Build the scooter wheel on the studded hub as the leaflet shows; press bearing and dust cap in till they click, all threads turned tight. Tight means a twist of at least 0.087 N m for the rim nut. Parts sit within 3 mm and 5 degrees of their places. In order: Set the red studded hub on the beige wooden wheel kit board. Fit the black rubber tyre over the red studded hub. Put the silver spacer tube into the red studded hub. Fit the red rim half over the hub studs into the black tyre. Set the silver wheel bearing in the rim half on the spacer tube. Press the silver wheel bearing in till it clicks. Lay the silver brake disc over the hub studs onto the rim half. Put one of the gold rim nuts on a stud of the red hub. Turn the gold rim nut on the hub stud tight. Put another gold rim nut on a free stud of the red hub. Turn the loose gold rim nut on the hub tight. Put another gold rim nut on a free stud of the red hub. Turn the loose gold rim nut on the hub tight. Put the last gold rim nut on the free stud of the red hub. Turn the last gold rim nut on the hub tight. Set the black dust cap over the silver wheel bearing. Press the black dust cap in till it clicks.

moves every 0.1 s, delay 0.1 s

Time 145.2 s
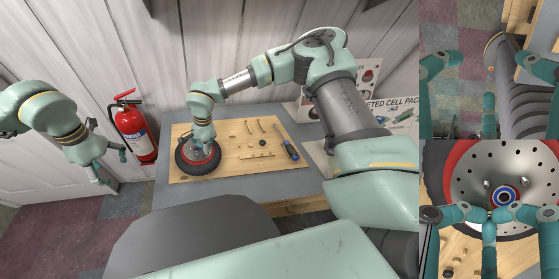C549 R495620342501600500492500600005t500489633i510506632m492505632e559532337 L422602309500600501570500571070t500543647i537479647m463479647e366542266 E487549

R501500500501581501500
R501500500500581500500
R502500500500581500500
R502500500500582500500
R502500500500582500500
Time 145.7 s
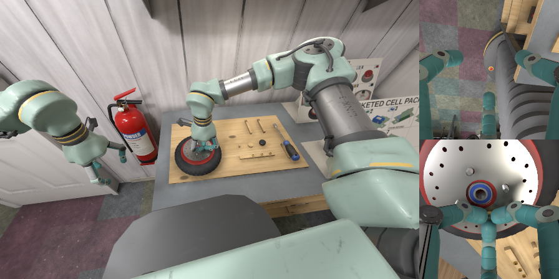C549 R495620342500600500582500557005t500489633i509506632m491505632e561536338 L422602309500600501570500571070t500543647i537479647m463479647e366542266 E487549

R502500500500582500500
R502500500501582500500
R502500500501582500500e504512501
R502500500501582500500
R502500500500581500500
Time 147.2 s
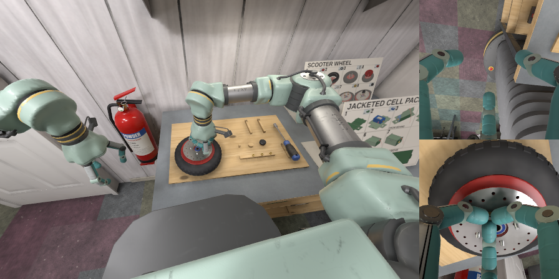C549 R495619342500600500418500443004t500490632i509506632m491505633e565553338 L422601309500600501570500571070t500543647i537479647m463479647e366542266 E487549

R502500499500535500500
Rt500509493i489492491m513493490
R502499500500506500500
Ri489491490m514493489
hold
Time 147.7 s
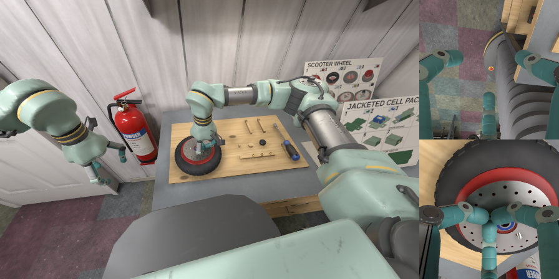C549 R495619342500600500402500480004t500491632i509506632m491505633e566557338 L422601309500600501570500571070t500543647i537479647m463479647e366542266 E487549

hold
R502500500500505500500t500507495i491493493m511495492
R502500499500509500500t500502499i497497498m504498498
R502500499500505500500t500499500i501500500m499500500
R502500499500493500500t500498500i502501500m498501500
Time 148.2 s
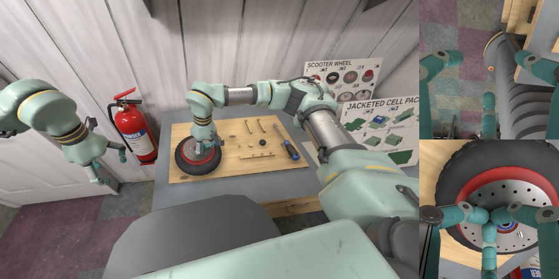C549 R496619343500600500401500486004t500490632i509506632m491505633e566558338 L422601309500600501570500571070t500543647i537479647m463479647e366542266 E487549

R502500499500470500500t500496500i503502500m497502500
R501500499500448500500t500495500i504502500m496502500
R501499499500431500500i504502500m496502500
R500499499500423500500i502501500
R500498499500420500500t500499500
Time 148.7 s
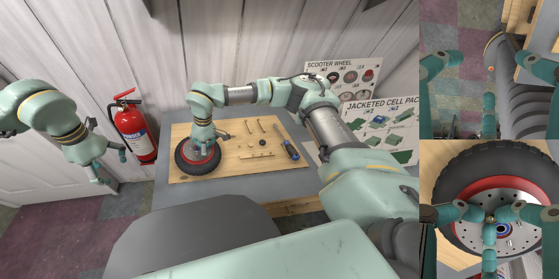C549 R496620342500600500419500441014t500485632i513509632m487508632e565555338 L422601309500600500570500571070t500543647i537479647m463479647e366542266 E487549

R500499499500419500500i500499500
R501499499500419500500
R501499499500419500500
R502498499500419500500
R501498499500419500500
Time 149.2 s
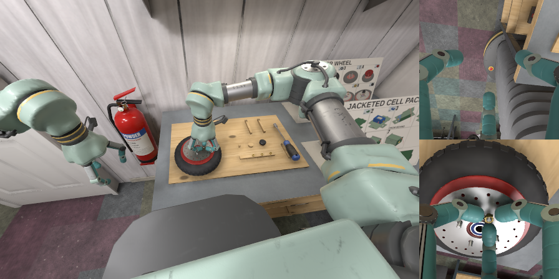C549 R495620342500600500510500400016t500485632i514508632m486508632e564547338 L422601309500600501570500571070t500543647i537479647m463479647e366542266 E487549

R502499499500418500500
R501499499500418500500
R501499499500418500500
R501499499500419500500
R501499499500419500500
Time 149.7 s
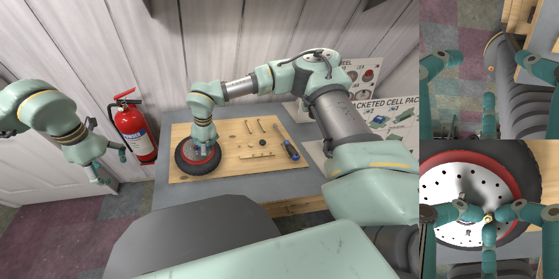C549 R495620342500600500591500459015t500485632i514508632m486508632e563541338 L422601309500600501570500571070t500543647i537479647m463479647e366542266 E487549

R501499499500419500500
R501499499500418500500
R501498499500418500500
R501498499500418500500
R501498500500419500500
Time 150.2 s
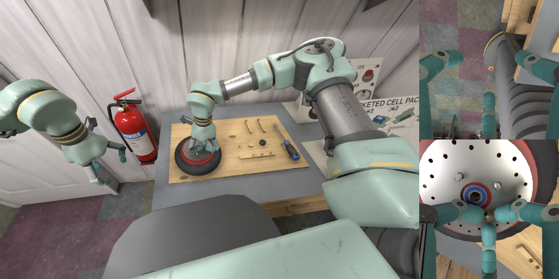C549 R495620342500600500581500559015t500485632i514508632m486508632e561536337 L422601309500600501570500571070t500543647i537479647m463479647e366542266 E487549

R501499499500419499500
R501499499500419499500
R501499499500418500500
R501499499500422500500
R502499499500442500500
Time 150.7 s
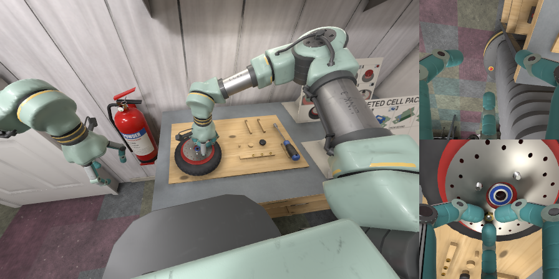C549 R496620342500600500490500600015t500485632i513508632m486508632e559531337 L422601309500600501570500571070t500543647i537479647m463479647e366542266 E487549

R501499499500465500500
hold
R501499499500494500500
hold
hold
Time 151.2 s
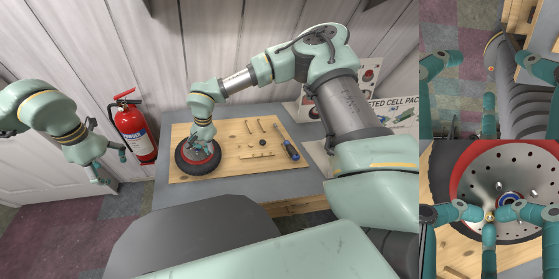C549 R495620342500600500451500587015t500485632i514508632m486508632e559530336 L422601309500600501570500571070t500543647i537479647m463479647e366542266 E487549

hold
R501499499500496500500t500504500i497498500m503498500
R501499499500493500500i496498500m504498500
R501499499500490500500t500504500i496498500
R501499499500491500500t500504500i496497500m504498500
R501499499500499500500t500504500i501500500m504498500
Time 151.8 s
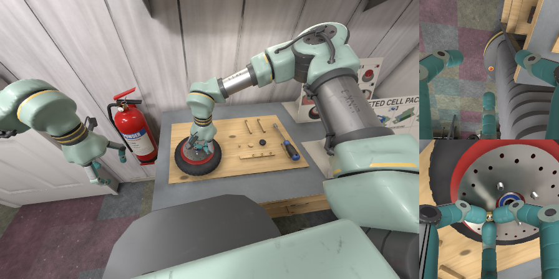C549 R495620342500600500447500584008t500488632i511507632m489506632e559530336 L422601309500600501570500571070t500543647i537479647m463479647e366542266 E487549

R502499499500511500500t500499500i501500500m504498500
R501499500500534500500t500500499i498499499m500500499
R501499500500554500500t500503497i493496496m504497496
R501499499500569500500t500504498m503497497
R502499499500577500500i495497497
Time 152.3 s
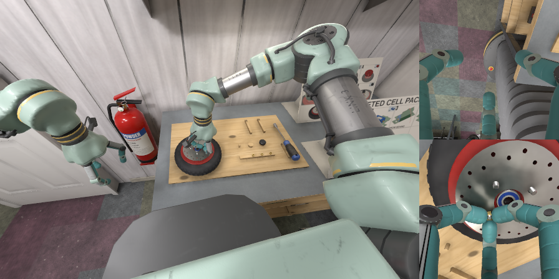C549 R495619342500600500465500594006t500489632i510506633m492505632e559530336 L422601309500600501570500571070t500543647i537479647m463479647e366542266 E487549

R502499499501580501500
R502500500501581501500t500504498
R502500500501581500500t500505497i495497497m505498497
R502500500500582500500i495496496
R501500500500582500500t500506497i494496496m506497496
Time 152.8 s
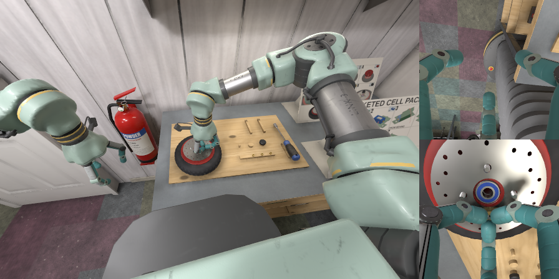C549 R495619342500600500560500580005t500489632i509506632m491504632e561534337 L422601309500600501570500571070t500543647i537479647m463479647e366542266 E487549

R502500500500582501500t500506496i493495495m507497495
R502500500500582500500
R502500500501581500500t500507495i492494494m509496494
R502500500500582500500
R502500500501582500500t500508494i491493493m510495493
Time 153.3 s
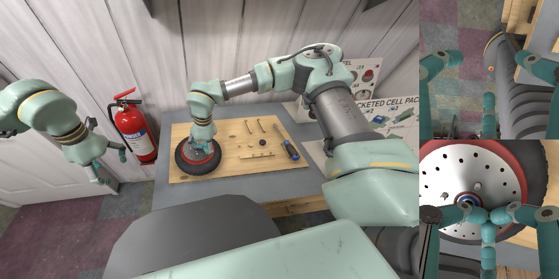C549 R495619342500600500599500488004t500489632i509506632m491504632e563539338 L422601309500600501570500571070t500543647i537479647m463479647e366542266 E487549

R502500500500582501500
R502500500500581500500t500510494i490492492m512495492
R502500500500581500500t500510493i490492491m512494491
R502500500500582500500i489491490m513494490
R502500500500582500500e501517501
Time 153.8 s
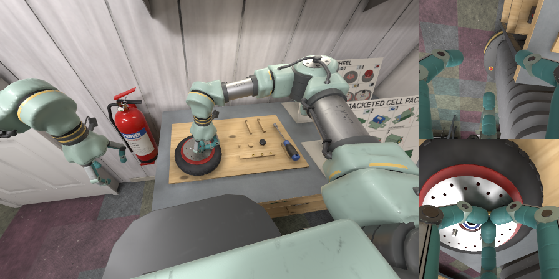C549 R495619342500600500539500408004t500490632i508506633m491505632e564545338 L422601309500600501570500571070t500543647i537479647m463479647e366542266 E487549

R502500500501582500500
R502500500500582500500
R502500500500582500500
R502500500500582500500
R502500500500578500500
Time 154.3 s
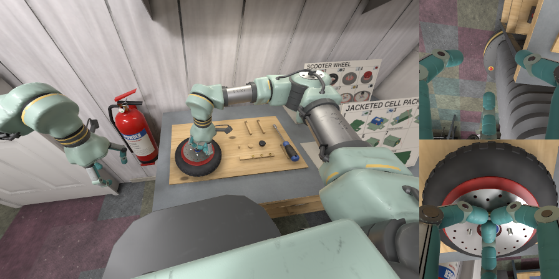C549 R495621342500600500440500420004t500490632i508506633m491505632e565553338 L422603309500600500570500571070t500543647i537479647m463479647e366543266 E487549

R502500500501558500500
R502500500501535500500
R502500500500516500500
hold
hold
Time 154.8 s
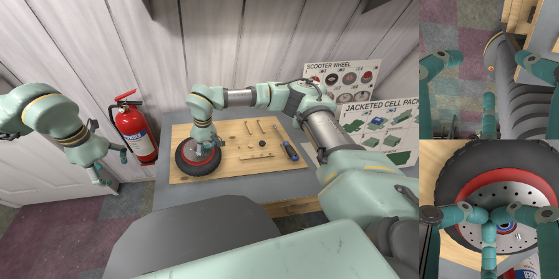C549 R495621343500600500402501479004t500490632i509506633m491505632e566559338 L422603309500600501570500571070t500543647i537479647m463479647e366543267 E487549

hold
R502500500500505500500t500508495i492492493m510495493
R502500500500509500500t500503498i497497498m504498498
R502500500500505500500t500499500i501500500m499500500
R502500499500493500500t500497500i502501500m498501500
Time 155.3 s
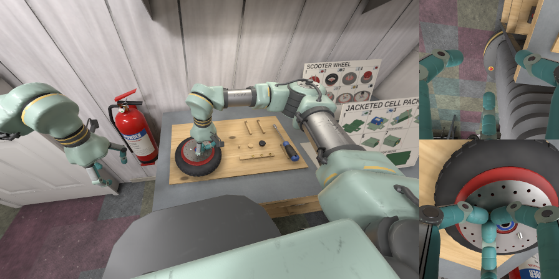C549 R495621343500600500401500484004t500490633i509506633m491505632e566559338 L422603309500600501570500571070t500543647i537479647m463479647e366543267 E487549

R502500499500470500500t500496500i503502500m496502500
R502499499500447500500t500495500i504502500m495503500
R501499499500431500500m497502500
R500499499500423500500i502501500m497503501
R500499499500420500500
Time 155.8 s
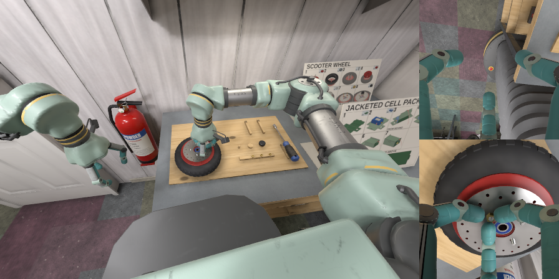C549 R496621342500600500414500449014t500485632i513508633m487507632e565556338 L422603309500600500570500571070t500543647i537479647m463479647e366543266 E487549

R501498499500419500500i501500500
R501498499500419500500
R501498499500419500500
R501498499500419500500
R501499499500419500500
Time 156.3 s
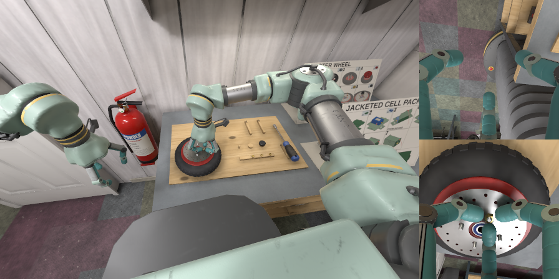C549 R495621342500600500500500400016t500484632i514508633m486508632e564549338 L422603309500600501570500571070t500543647i537479647m463479647e366543266 E487549

R502499499500419500500
R501499499500418500500
R501499499500418500500
R501499498500418500500
R501499499500419500500
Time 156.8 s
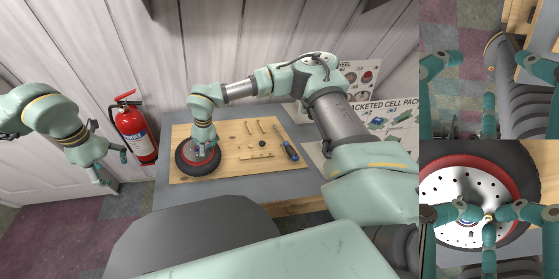C549 R495621343500600501586500450016t500484632i514508633m486508632e563542338 L422603309500600501570500571070t500543647i537479647m463479647e366543266 E487549

R501498499500419500500
R501499499500419500500
R501498499500418500500
R501499499500418499500
R501499499500418499500
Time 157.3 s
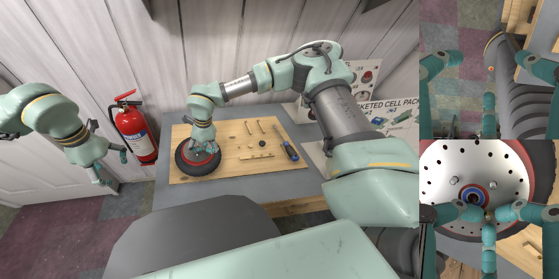C549 R495621342500600500587500549016t500484632i514508633m486508632e561537338 L422603309500600500570500571070t500543647i537479647m463479647e366543266 E487549

R501499499500419499500
R502499499500419500500
R501498500500419500500
R502499499499422500500
R501499499500442500500i500499500
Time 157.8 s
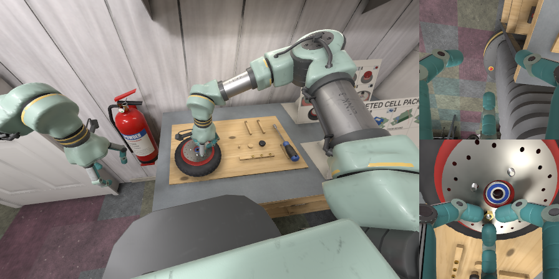C549 R496621342500600501501499600016t500484632i514509632m486508632e559532337 L422603309500600501570500571070t500543647i537479647m463479647e366543266 E487549

R501499499500464500500
hold
hold
hold
hold
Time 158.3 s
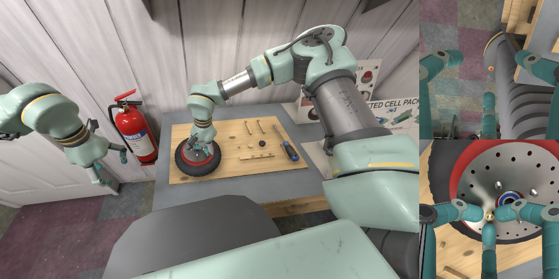C549 R495621342500600500451500587016t500484632i514508632m486508632e559531337 L422603309500600501570500571070t500543647i537479647m463479647e366543266 E487549

hold
R501499499500497500500t500504500i497498500m503498500
R501499499500493500500t500505500i496498500m504498500
R501499499500490500500i496498500m504498500
R501499499500490500500t500504500i496498500m504498500
R502499499500499500500t500504500i500501500m504498500
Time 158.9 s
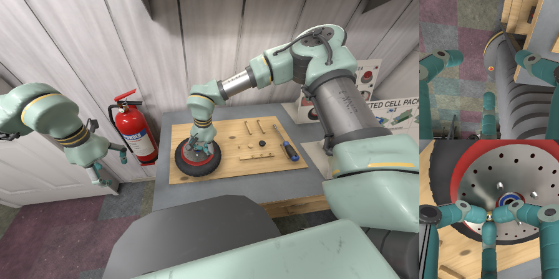C549 R495621342500600500445500584008t500489632i511506633m489506632e558531336 L422603309500600501570500571070t500543647i537479647m463479647e366543266 E487549

R502499500500512500500t500499500i501500500m504497500
R502499500500534500500t500500499i499499499m500500499
R501500500500554500500t500503497i494496496m504497496
R501499499500569500500t500504498m503498497
R501499499500577500500
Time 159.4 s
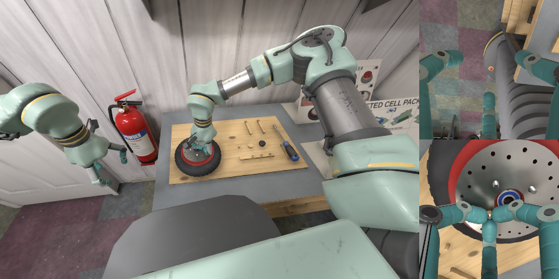C549 R496621342500600500465500594006t500489632i511506633m492505632e559531337 L422603309500600501570500571070t500543647i537479647m463479647e366543266 E487549

R501499499501580500500t500505497i494497496m504498497
R501499500501581501500i493496496m505498497
R502499500501581501500t500506497m506498496
R502499500500582501500t500506496i493495495m507497495
R502500500500582500500t500507496m508497495
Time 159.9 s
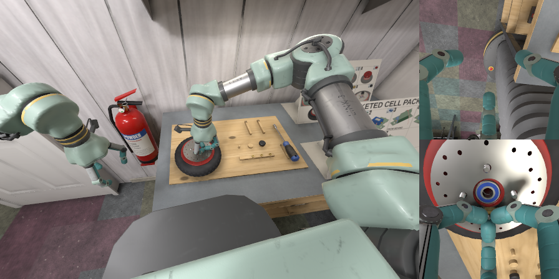C549 R495621342500600500560500580004t500489633i509506633m491504632e560535337 L422603309500600501570500571070t500543647i537479647m463479647e366543266 E487549

R502500500500582500500t500507495i492494493m508497494
R502500500500582500500t500508495m509496494
R502500500501582500500t500508494i491493492m510496493
R502500500501582500500
R502500500500581500500t500509493i490492491m511495491
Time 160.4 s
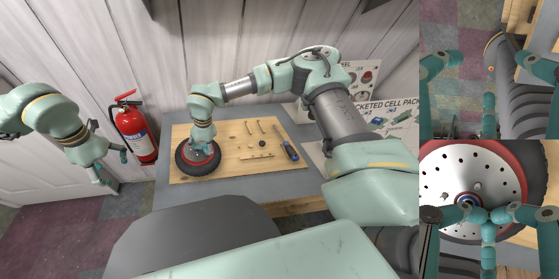C549 R495621342500600500599500487004t500489633i509506633m491504632e562540338 L422603309500600501570500571070t500543647i537479647m463479647e366543267 E487549

R502499501500581500500
R502499501500581501500t500510493i488491490m513495490
R502499501501582500500
R503499500501582500500
R503499500500582500500
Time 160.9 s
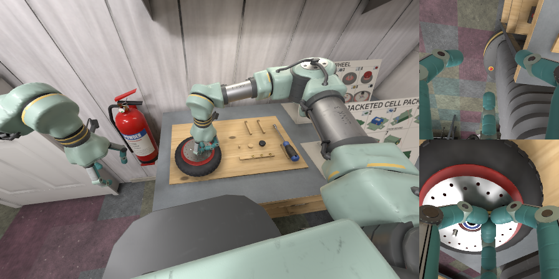C549 R495621342500600500539500408004t500490632i509506633m491504632e564547339 L422603309500600501570500571070t500543647i537479647m463479647e367543267 E487549

R503499500500582500500
R503499500500582500500e501517500
R503499500500582500500
R503499500500582500500
R503499499500578500500
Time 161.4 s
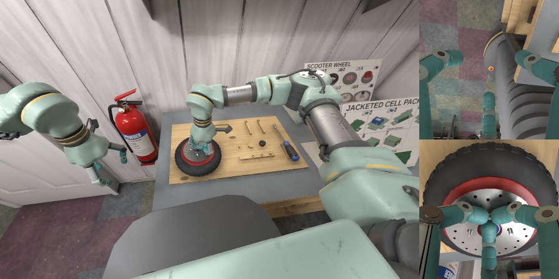C549 R495621342500600500440500420004t500490632i509506633m491505632e565553338 L422603309500600501570500571070t500543647i537479647m463479647e367543266 E487549

R503499499500558500500
R502499499501536500500
hold
Ri489489489
hold
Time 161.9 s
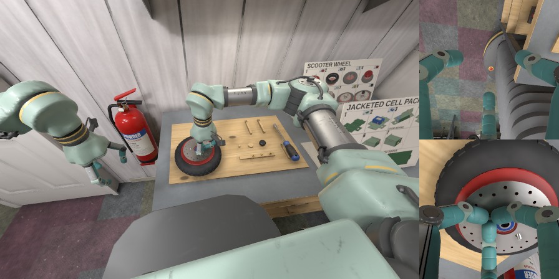C549 R495620342500600500402500480004t500490632i509506633m491505632e566557338 L422602309500600501570500571070t500543647i537479647m463479647e366543266 E487549

hold
hold
R502499499500504500500t500507495i491492492m510495493
R502499499500508500500t500503499i497497498m504498498
R502499499500504500500t500499500i501500500m499500500
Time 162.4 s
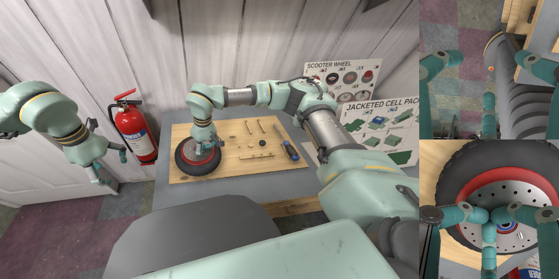C549 R495620342501600501401501484004t500490633i509506633m491505633e566558338 L422602309500600501570500571070t500543647i537479647m463479647e366543266 E487549

R502500499500493500500t500497500i502501500m498501500
R502500499500470500500t500496500i503502500m497502500
R501499499500448500500t500495500i504502500m496502500
R501499499500431500500t500496500i504502500m496502500
R501499499499423500500i502500500
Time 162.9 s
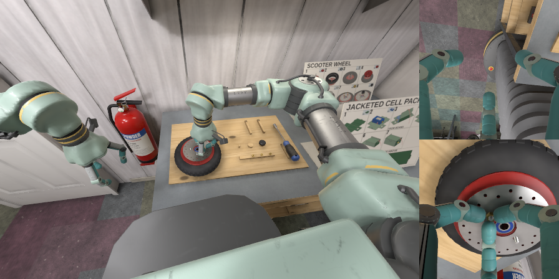C549 R496620342500600501409501458012t500486633i512508633m488506632e565556338 L422602309500600500570500571070t500543647i537479647m463479647e366543266 E487549

R501499499499420500500
R501498499499419500500
R501498499500419500500
R501498499500419500500
R501499499500419500500
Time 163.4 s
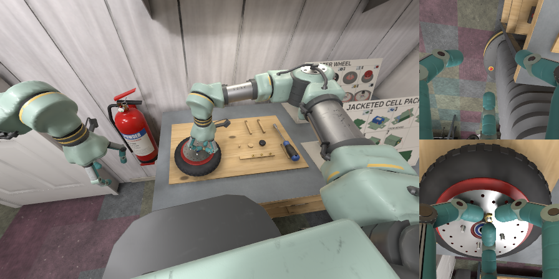C549 R496620342500600500489500401016t500484633i514508633m486508632e565549338 L422602309500600500570500571070t500543647i537479647m463479647e366543266 E487549

R501499499500419500500
R501499499500419500500
R501499499500418500500
R501498499500418500500
R501499499500422500500
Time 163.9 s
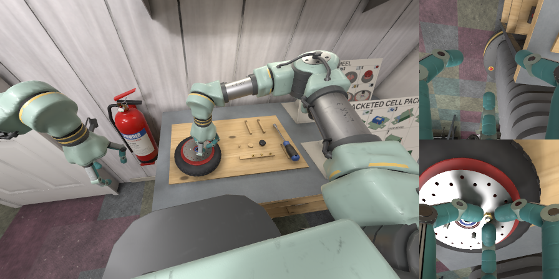C549 R495620342500600500581500441016t500484633i514508633m486508632e563542338 L422602309500600501570500571070t500543647i537479647m463479647e366543266 E487549

R501499499500442500500
R501499499500465500500
hold
hold
hold
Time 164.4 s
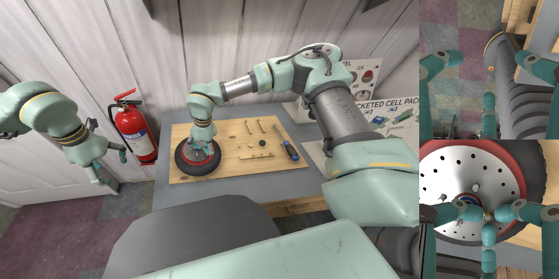C549 R495620342500600500600500498016t500484633i514508633m486508632e562539338 L422602309500600501570500571070t500543647i537479647m463479647e366543266 E487549

hold
R501499499500496500500t500505500i496498500m503498500
R501499499500492500500i496497500m504498500
R501499499500490500500t500505500i495497500m504498500
R501499499500491500500t500499500i495497500m504498500
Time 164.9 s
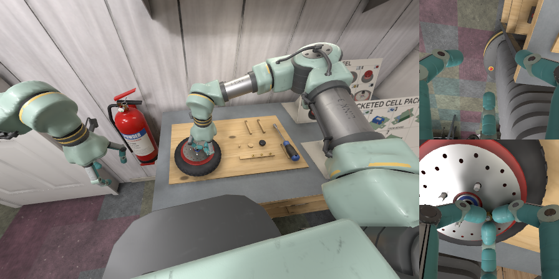C549 R495620342500600500600500504008t500488633i510506633m489506632e562538338 L422602309500600501570500571070t500543647i537479647m463479647e366543266 E487549

R502499499500499500500t500499499i495497499m504498500
R502499499500511500500i497499499m504498500
R502499499500531500500t500504498i495497496m505498497
R501500499500550500500m504498496
R501500499500564500500t500505498m505498496
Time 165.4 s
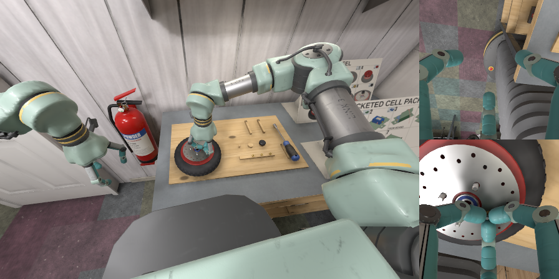C549 R496620342501600500599500485004t500488632i507504633m491504633e562539338 L422602309500600501570500571070t500543647i537479647m463479647e366543266 E487549

R501499499500571501500i494497496m505498496
R501499499501573501500t500505497i494496495m506497495
R501499500501574501500m507496495
R501499500500574500500t500506496i493494494m508496494
R501499500500574500500
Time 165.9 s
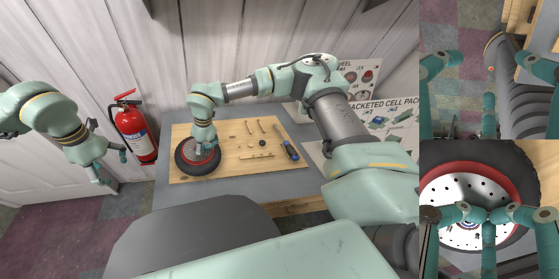C549 R495620342500600500548500412004t500489632i507505633m491505633e564545338 L422602309500600501570500571070t500543647i537479647m463479647e366543266 E487549

R501499501500574500500t500507496i492493493m509495493
R501499501500575500500t500507495i491493492m510495492
R501499501500575500500
R502499501501571500500t500508494i489492490m511494491
R502499501501553500500i489491490m512493491
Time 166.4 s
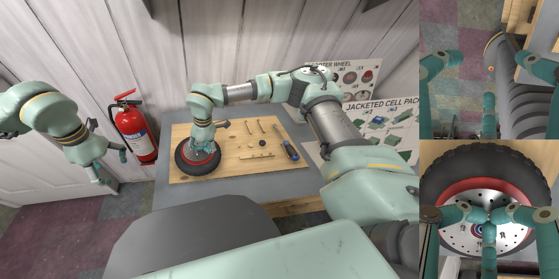C549 R495620342500600500465500406004t500489632i507505633m491505633e565550339 L422602309500600501570500571070t500543647i537479647m463479647e366543266 E487549

R502499501501533500500t500509494i488491489m513493490
hold
Rt500510492i487490487m514492488
hold
Rt500511491i486489486m515491487
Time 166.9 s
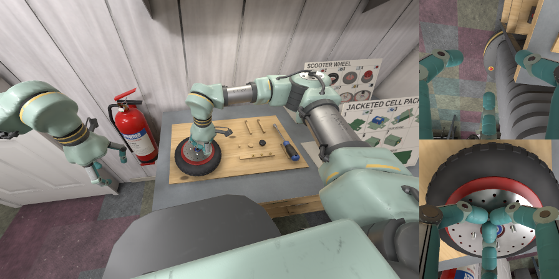C549 R495620342501600500433501426004t500490632i507506633m491506633e565553339 L422602309500600501570500571070t500543647i537479647m463479647e366543267 E487549

Rt500508494i489491490m512493491
R502499501500505500500t500503498i496497497m504498497
R502499501500508500500t500499500i501500500m499500500
R502499501500504500500t500498500i502501500m498501500
R502499501500493500500t500496500i503502500m497502500
R502499500500470500500t500495500i504502500m496502500
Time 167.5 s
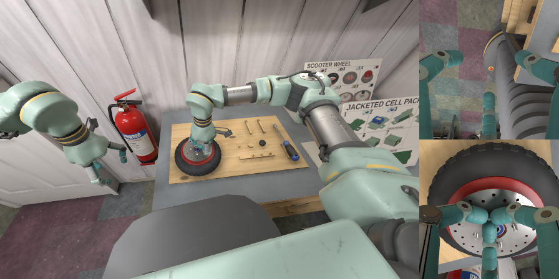C549 R495620342501600500428501430006t500489632i508506633m490506633e565553338 L422602309500600501570500571070t500543647i537479647m463479647e366543266 E487549

R501499499500448500500i506502500
R500499498500431501500i504501500
R501499498500427500500
R501498499500444500500
R501499499500465500500
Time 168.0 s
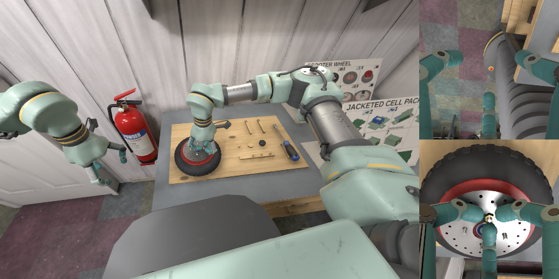C549 R495620342500600500480500402016t500484632i514509633m486508633e565549338 L422602309500600501570500571070t500543647i537479647m463479647e366543266 E487549

hold
R501499499
hold
hold
R501499499500496500500t500504501i496497500m504498500
